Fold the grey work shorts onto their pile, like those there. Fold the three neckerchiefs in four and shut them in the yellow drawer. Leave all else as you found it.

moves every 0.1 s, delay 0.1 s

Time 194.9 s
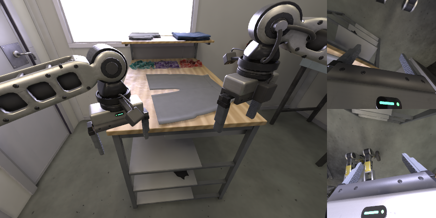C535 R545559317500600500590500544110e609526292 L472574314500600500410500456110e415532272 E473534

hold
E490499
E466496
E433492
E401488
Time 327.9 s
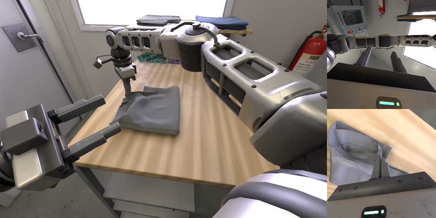C541 R461585375500600500451500587003e518525330 L475541295581490557442471577056e385566211 E466540

R500510510500514500500
R499509509501514500500
R499510508501513500500
R499509507500511500500
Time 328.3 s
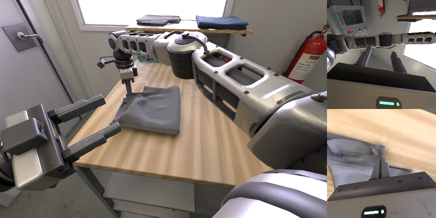C541 R461589379500600500471500596003e512529328 L475541295581490557442471577056e385566211 E466540

R500507505500508500500
R500505504500506500500
hold
hold
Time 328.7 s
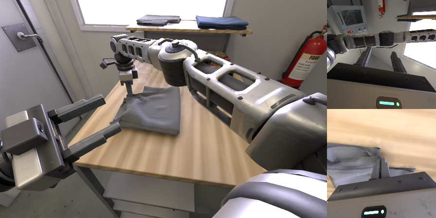C541 R461592381500600500483500599003e507532326 L475541295581490557443471577056e385566211 E466540

hold
hold
R499501505504504501500
R497501508508508502500
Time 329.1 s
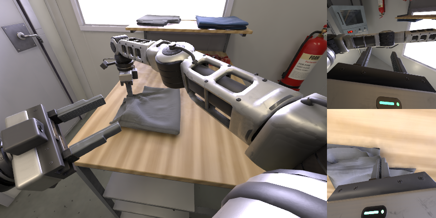C541 R461592382500600501485499599003e506533326 L475541295581490557442471577056e385566211 E466540

R497501510509510503500
R497501509508509503500
R498500506505505502500
hold
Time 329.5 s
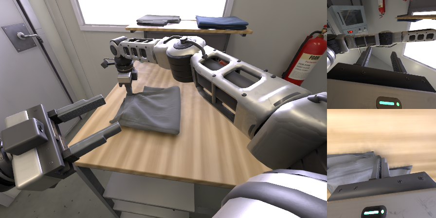C541 R460592385497599513498487599003e513531329 L475541295581490557443471577056e385566211 E466540

hold
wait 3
R500500504502500500518
R499500508505500501524
R499498512507500501500
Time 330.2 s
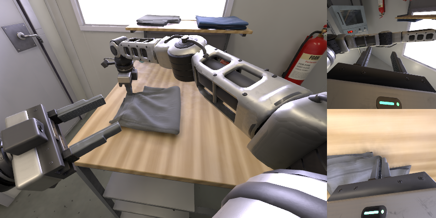C541 R460592386497599514498485599019e513530329 L475541295581490557443471577056e385566211 E466540

R500494513507500501508
R502485509
R504476502500500500507e504485500
R506472498498499500500e506482501
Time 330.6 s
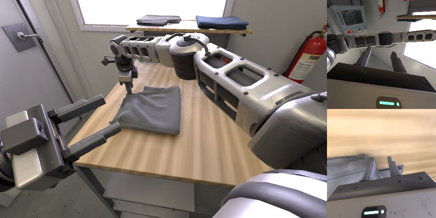C541 R460589391496597523498477597035e515529329 L475541295581490557443471577056e385566211 E466540

R508475496497496499505
R513479495496492498500
R516482494496489498505
R521483493496487498500
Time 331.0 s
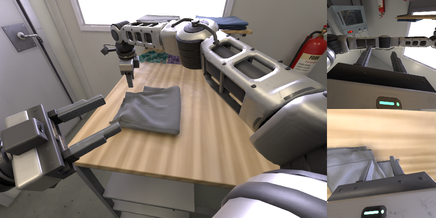C541 R463579389496598519492481598047e519522330 L475541295581490557443471577056e385566211 E466540

R524484491496486498505
R527485489495487498500
R529487489495487497505
R530488489496486497500e530489501
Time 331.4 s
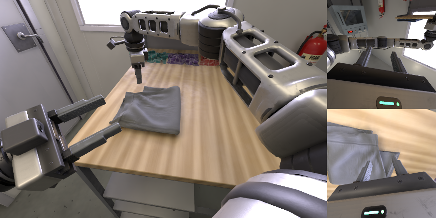C541 R473572385496599512473488595057e531517332 L475541295581490557443471577056e385566211 E466540

R530490488496486498505
R529492488495487498500
R527494489495487497504
R523495490496487497500
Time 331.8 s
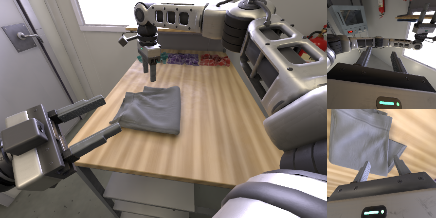C541 R486567381497600505454494588067e543514332 L475541295581490557443471577056e385567211 E466540

R519497491497486498500
R516499493498485499500
R515500494499485500504
R514501494500485501500
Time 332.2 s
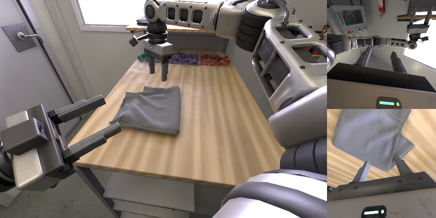C541 R494566377500600500436500577071e551514332 L475541295581490557443471577056e385566211 E466540

R514501494501485501500e518499497
R513501494501485500500
R512502493500485500504
R512503494500485500500
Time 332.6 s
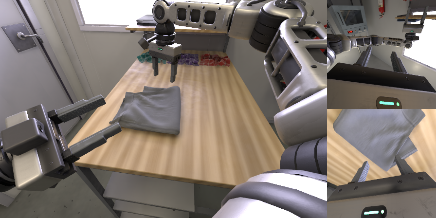C541 R500566374499600501421498561075e559514331 L475541295581490557443471577056e385566211 E466540

R512504494500485501500
R510505495500485501500
R509506495500484500504
R508507495500484500500
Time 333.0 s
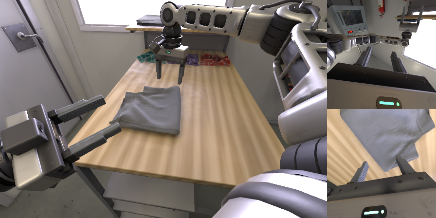C541 R505568371498600501409498541079e565516329 L475541295581490557443471577056e385566211 E466540

R507508495500485501500
R506509496500487501500
R504509497500489500503e505500498
R502507497500491500500
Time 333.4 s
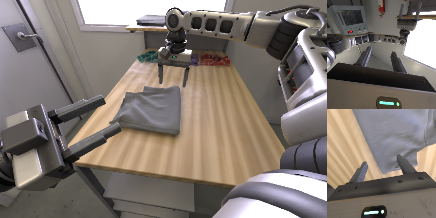C541 R508571369497600500402497520083e570519328 L475541295581490557443471577056e385566211 E466540

R501504498500494500500
R502503499500497500500
hold
hold
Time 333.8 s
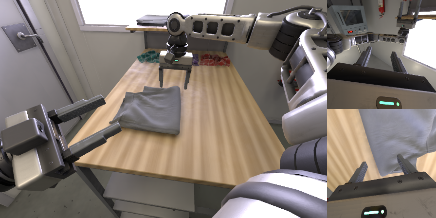C541 R509573369497600500401497510086e571519328 L475541295581490557443471577056e385566211 E466540

hold
R509499498500502500497
R520498496500504500500
R533496495500506500500
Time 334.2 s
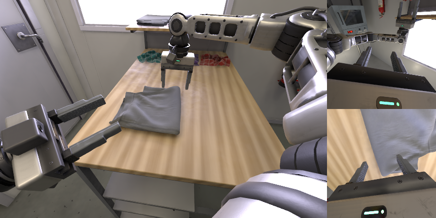C541 R512573368497600500401497512083e572519327 L475541295581490557443471577056e385566211 E466540

R541495494500507500495
R546495492500508500500
R547496492500509500497
R546496492500509500500
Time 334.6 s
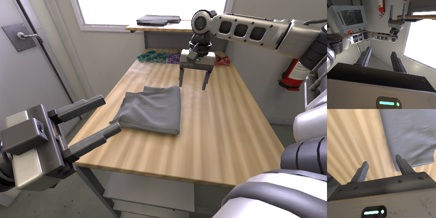C541 R529571365497600501403497523075e585522320 L475541295581490557443471577056e385566211 E466540

R546495492500508500497
R546495492500508500500
R544496493500508499500
R536497494499507499500
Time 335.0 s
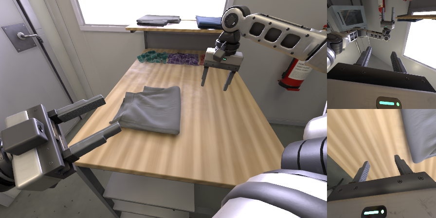C541 R549569361496600502406496535072e598529310 L475541295581490557443471577056e385566211 E466540

R526497495499505500500
R514498497
hold
hold
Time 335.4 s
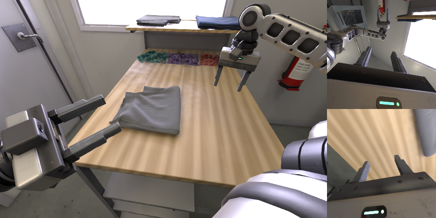C541 R558568360496600501409496540072e603533304 L475541295581490557443471577056e385566211 E466540

hold
hold
R498500501 B500500499
R497500501 L501500500 B500500496
R497500501500499500500 L502500501500501500500 B500500493
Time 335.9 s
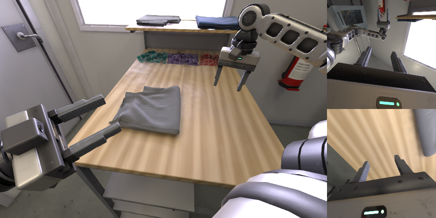C541 R558568360497600501409496540072e603533304 L475541295581490557442471577056e385566211 E466540

R496500502 L503500501 B500500490
R494500503500499500500 L503500501500501500500 B500500488
R491500503500498500500 L503500501500501500500 B500500486
R489501504500498500500 L503500501 B500500484
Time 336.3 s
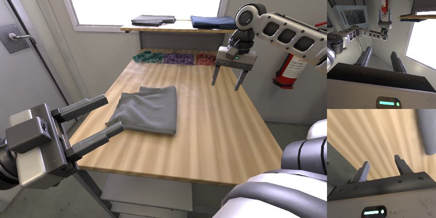C541 R556568361497600501408497539072e601532306 L476541295582490556444471577056e385567212 E466540

R487501505500497500500 L503500501500501500500 B500500482
R485500505500497500500 L503500501 B500500480
R483499505500497500500 L502500501500501500500 B500500478
R481500506500496500500 L502500501 B500500477
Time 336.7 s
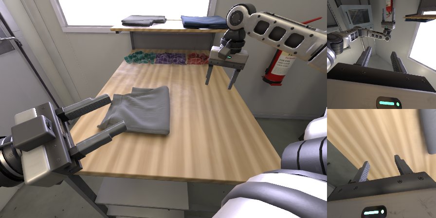C541 R550568363497600501406497535072e598530310 L478541296583490555445471578056e386567213 E466540

R479500506500496500500 L502500501500501500500 B500500477
R478500506500496500500 B500500477
R477500506501495500500e486488511 B500500477
R477500505501495500500e486489511 B500500477
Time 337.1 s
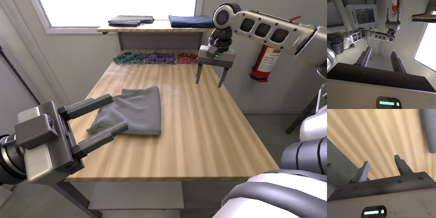C541 R541568365497600501404497529072e593527315 L478541296584490554445471579056e386568214 E466540

R477499505500496500500e485491511 B500500477
R477500504500496500500 B500500478
R477500505500496501500 B500500479
R478500504500496501500 L499500499 B500500481
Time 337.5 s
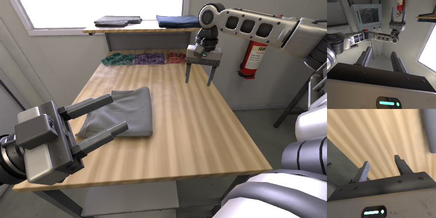C541 R531568367497600501403497523072e586522320 L478541296583490554445471579056e386568214 E466540

R479500503500496500500 L498500499 B500500483
R480499502500496500500 L498500499500499500500 B500500485
R482500502500496500500 L497500499 B500500487
R485500502500497500500 L497500499500499500500 B500500490
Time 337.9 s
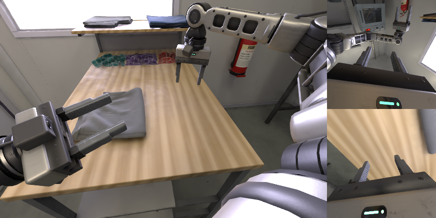C541 R521568369497600500401497516072e579520324 L477541296583489555445471578056e386567214 E466540

R486500501500497500500 L497500499 B500500493
R488500501 L497500499500499500500 B500500495
R492500501500499500500 L497500499500498500500
R494500501500499500500 L497500499
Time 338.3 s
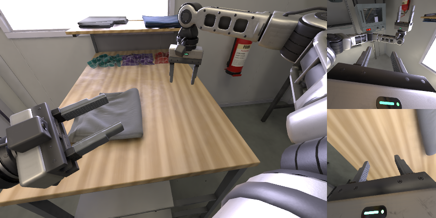C541 R517568369497600500401497514072e576519325 L476541295582489556444471577056e385567213 E466540

R495500500 L497500499
R496500500500499500500
hold
L500500500
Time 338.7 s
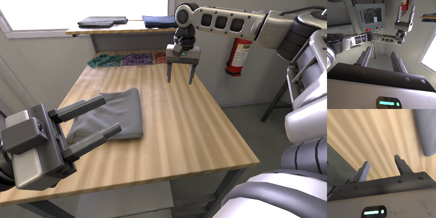C541 R515568370497600500401497512072e574519326 L475541295582489557443471577056e385567211 E466540

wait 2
R499500500 B500500499
R497500500500499500500 L501500500 B500500496
R495500500 L502500501500501500500 B500500492
R494500501500499500500 L504500502 B500500488
R492500501500499500500 L504500502500502500500 B500500484
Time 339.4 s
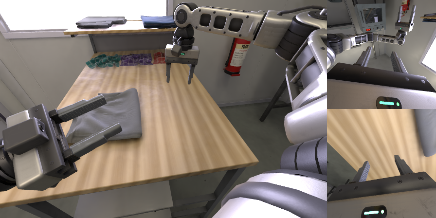C541 R514568370497600500401497511072e573519327 L476541295582489556443471577056e385567212 E466540

R489500500500498500500 L505500501 B500500482
R486500500500497500500 L504500501500502500500 B500500480
R484500500500497500500 L503500501 B500500479
R483500501500497500500 L502500501 B500500479
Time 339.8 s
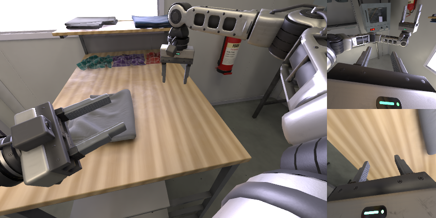C541 R509568370497600500400497508072e570518328 L478541296583489554445471579056e386568214 E466540

R482500500500496500500 L501500500 B500500481
R481500500500496500500 L499500500 B500500483
R482500499500497500500 L497500499500499500500 B500500487
R484500499500497500500 L497500499 B500500491
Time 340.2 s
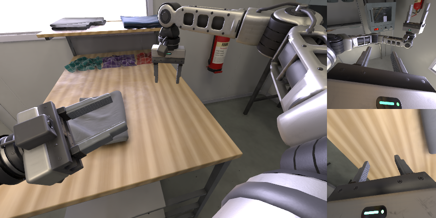C541 R501568370497600500400497503072e563517330 L478541296584489554446471579056e386568215 E466540

R487500499500497500500 L496500498500499500500 B500500495
R489500500 L495500498500498500500
R491500500500499500500 L496500498500498500500
R494500499 L497500499
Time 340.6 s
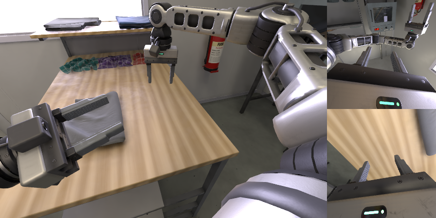C541 R496568370497600500400497500072e558517331 L476541295582490556444471578056e385567212 E466540

R496500500500499500500 L498500500500499500500
L499500500
R500500500
hold
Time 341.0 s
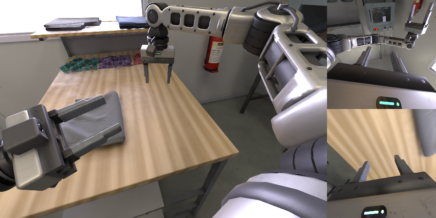C541 R493568370497600499400497498072e556517332 L475541295582490557443471577056e385566211 E466540

hold
hold
L500502502500501502500
L499504503500503505500
L499507505501505508500
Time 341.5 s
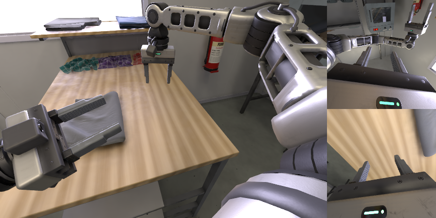C541 R494568370497600499400497498072e556517332 L475541295582490556443471577056e385566212 E466540

L499510507501507511500
L498512509501509513500
L497513509502510515503
L496513509502510516500
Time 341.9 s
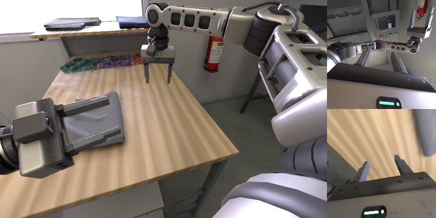C541 R494568370497600499400497498072e556517332 L475545298588502548457462582056e386567216 E466540

L496513510501510516500
L496514510501510516500
L496514510501510515500
L496514509501510515500
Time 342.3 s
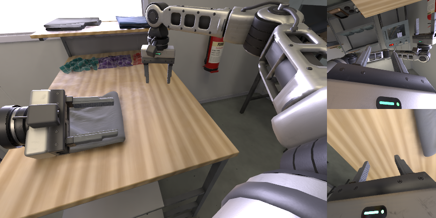C541 R494568370497600500400497498072e556517332 L473551302591522534480452585059e387562225 E466540

L495514510501510516500
L495514510502510516500
L495513510502510516503
L494513510502510516500
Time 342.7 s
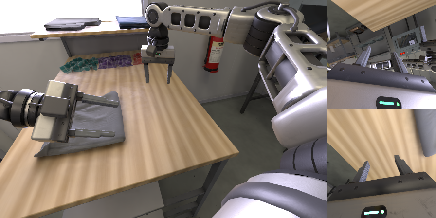C541 R494568370497600500400497498072e556517332 L471557306588542521504448585059e389556235 E466540

L494514510501510516500
L494514510501510516500
L494513511502510516500
L493513511502510515500
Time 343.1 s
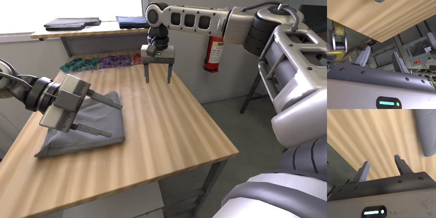C541 R494568370497600500400497498072e556517332 L469562311578561510529450581062e393549244 E466540

L493513510501509515503
L493513510501509516500
L493513511502510516500
L493512511502510516500
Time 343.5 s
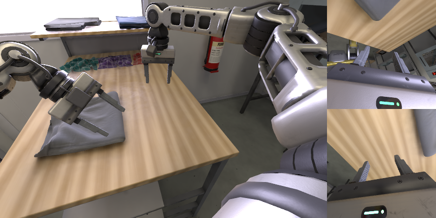C541 R494568370497600500400497498072e556517332 L466568315563578501551457575065e399542252 E466540

L493512511502510516500
L492512512502510516500
L492512512501510515500
L493512512502510515503
